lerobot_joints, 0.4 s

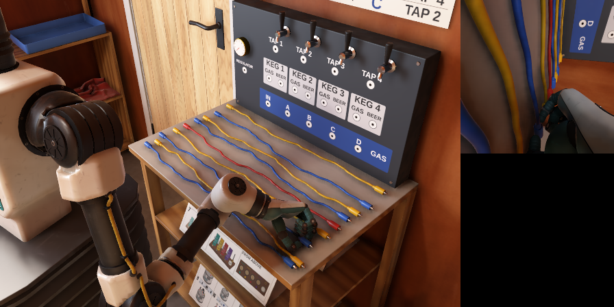R joints -10 15 112 -41 -73 7, 350 -447 2, -19 -76 -62, 97 -24 0, 11, tips 17 29 106, 17 65 108, 6 43 74, -10 40 66, -22 39 60. Torso joints 287. Base. Camera -286 -721 754, 65 49 -58, 58 -81 -4
{"j1.pos": -9.6, "j2.pos": 15.3, "j3.pos": 111.9, "j4.pos": -41.1, "j5.pos": -72.8, "j6.pos": 7.1, "grip.pos": 11, "thumb_x.pos": 16.8, "thumb_y.pos": 28.5, "thumb_z.pos": 106.1, "index_x.pos": 17.4, "index_y.pos": 65.3, "index_z.pos": 107.7, "middle_x.pos": 6.3, "middle_y.pos": 43.4, "middle_z.pos": 73.9, "ring_x.pos": -10.1, "ring_y.pos": 40.3, "ring_z.pos": 65.9, "little_x.pos": -21.6, "little_y.pos": 38.9, "little_z.pos": 59.6, "t1.pos": 286.8, "forward.pos": 0.0, "left.pos": 0.0, "turn_left.pos": 0.0}

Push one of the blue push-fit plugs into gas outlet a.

{"j1.pos": -9.7, "j2.pos": 15.7, "j3.pos": 112.0, "j4.pos": -40.9, "j5.pos": -72.9, "j6.pos": 7.2, "grip.pos": 5, "thumb_x.pos": 17.3, "thumb_y.pos": 30.0, "thumb_z.pos": 106.1, "index_x.pos": 18.6, "index_y.pos": 59.2, "index_z.pos": 107.7, "middle_x.pos": 6.2, "middle_y.pos": 43.5, "middle_z.pos": 73.8, "ring_x.pos": -10.1, "ring_y.pos": 40.3, "ring_z.pos": 66.0, "little_x.pos": -21.4, "little_y.pos": 38.9, "little_z.pos": 59.6, "t1.pos": 286.8, "forward.pos": -0.1, "left.pos": 0.0, "turn_left.pos": 0.0}
